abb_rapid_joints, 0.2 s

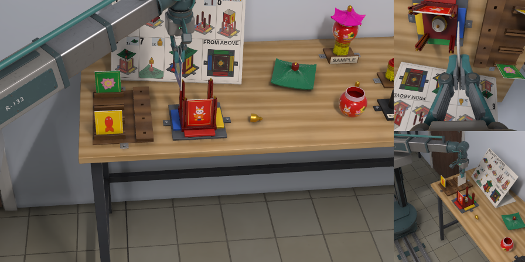R joints -37 100 126 126 0 -100 -61, 612 420 242, -1 1 -100, -99 -13 1, 1. Torso joints 662. Base. Camera 458 -1062 1284, 11 74 -66, 99 -11 3
MoveAbsJ [-36.7,99.5,126.1,126.0,0.5,-99.7,-60.9], vmax, fine, tool0;
g_MoveTo 1.4;
Set_torso [661.6];
Set_base [0.0,0.0,0.0];

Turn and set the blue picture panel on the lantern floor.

MoveAbsJ [-36.0,98.5,130.7,130.7,-0.2,-98.4,-54.4], vmax, fine, tool0;
g_MoveTo 0.0;
Set_base [-0.2,0.0,0.0];
